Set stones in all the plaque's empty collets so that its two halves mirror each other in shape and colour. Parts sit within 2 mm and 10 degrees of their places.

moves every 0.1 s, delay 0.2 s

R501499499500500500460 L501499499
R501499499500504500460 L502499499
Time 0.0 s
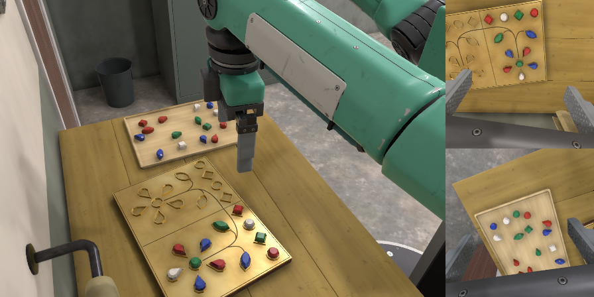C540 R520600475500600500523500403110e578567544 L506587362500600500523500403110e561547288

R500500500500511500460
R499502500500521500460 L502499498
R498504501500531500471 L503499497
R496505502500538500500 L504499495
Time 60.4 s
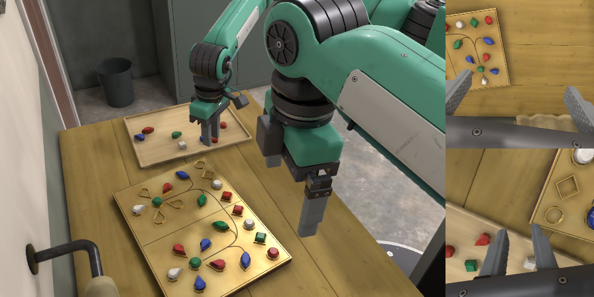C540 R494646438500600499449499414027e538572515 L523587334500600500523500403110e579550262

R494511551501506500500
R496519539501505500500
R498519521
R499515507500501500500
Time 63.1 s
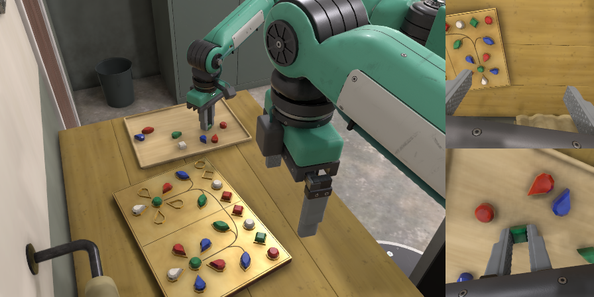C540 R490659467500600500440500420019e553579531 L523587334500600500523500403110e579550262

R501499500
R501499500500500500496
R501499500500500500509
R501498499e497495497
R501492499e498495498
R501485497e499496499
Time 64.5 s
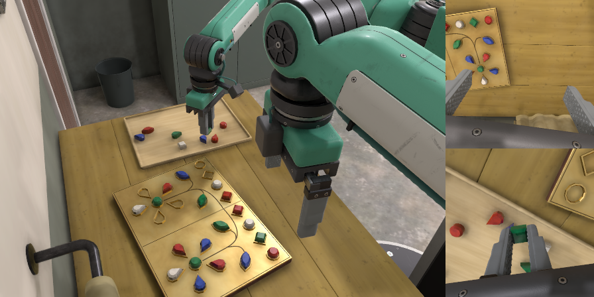C540 R492646442500600500456500410018e542572521 L523587334500600500523500403110e579550262

R504506453499489500500
R503511464499492501500
R503513480500495501500e489505482
R502511491500497500500e494503490
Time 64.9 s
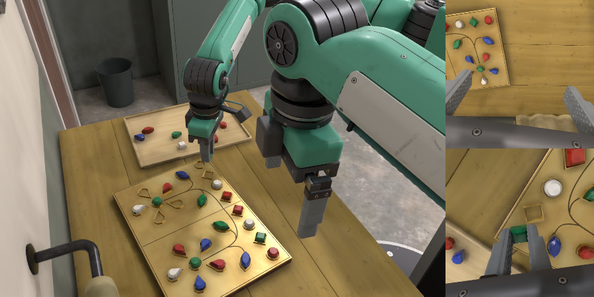C540 R493648419500600500472500404018e530572504 L523587334500600500523500403110e579550262

R501506498e497503495
Re499500498
hold
hold
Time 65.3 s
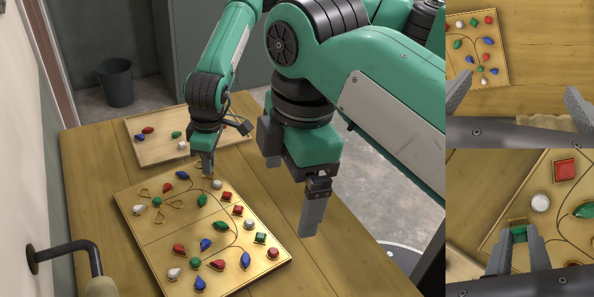C540 R493652415500600500476500403018e527573498 L523587334500600500523500403110e579550262

hold
hold
hold
R501499501
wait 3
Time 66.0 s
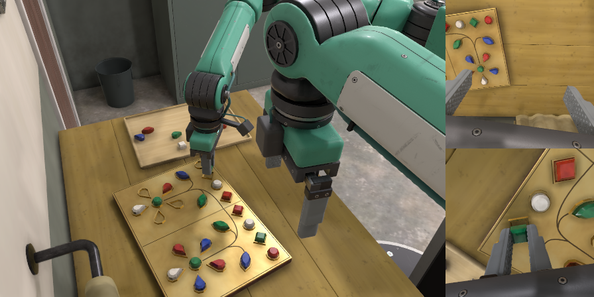C540 R493652415500600500476500403018e527573499 L523587334500600500523500403110e579550262

R500501500
R500504500
R501505500
R502505500
R501504500
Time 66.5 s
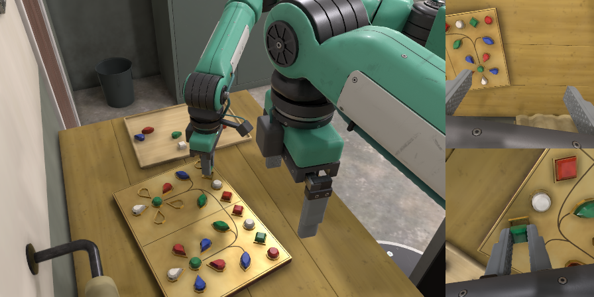C540 R493653416500600500476500403018e527573498 L523587334500600500523500403110e579550262

R501504500
R501503500
R501501500500500500510
hold
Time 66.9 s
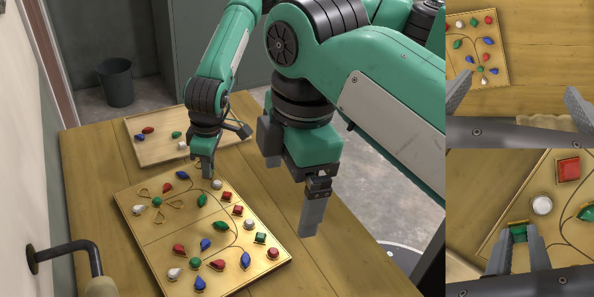C540 R493656416500600500476500403018e526574498 L523587334500600500523500403110e579550262

hold
hold
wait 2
R501493501
R502486504
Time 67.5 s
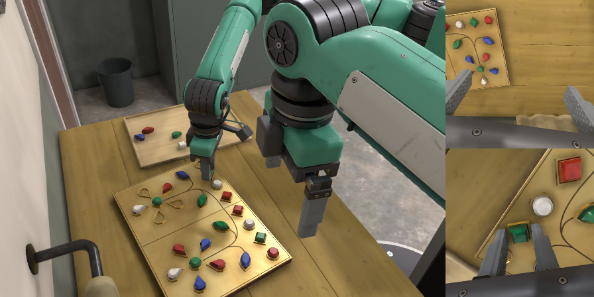C540 R493656416500600500476500403028e526575498 L523587334500600500523500403110e579550262

R503478514
R505476526
R508482542
R510491554500499500500
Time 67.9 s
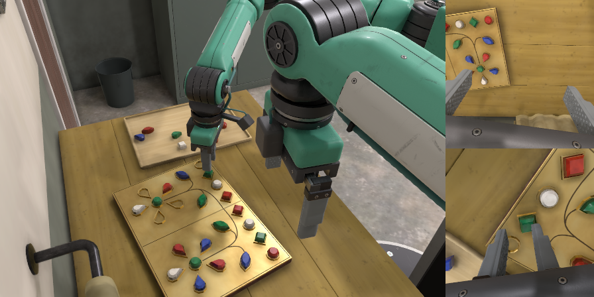C540 R494649420500600500476500403028e528573501 L523587334500600500523500403110e579550262

R511496560e535503544
R511499561e539503543
R511501558
R510505556
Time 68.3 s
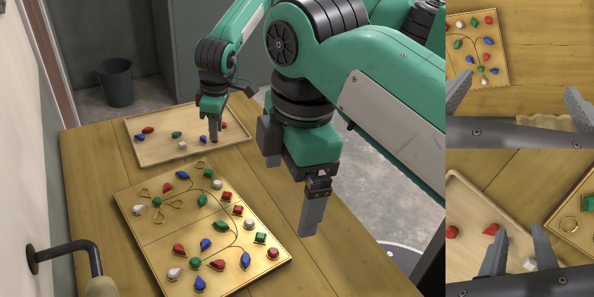C540 R498646444500600500477500403028e542572520 L523587334500600500523500403110e579550262

R508512544
R506519531
R504519516
R502514505
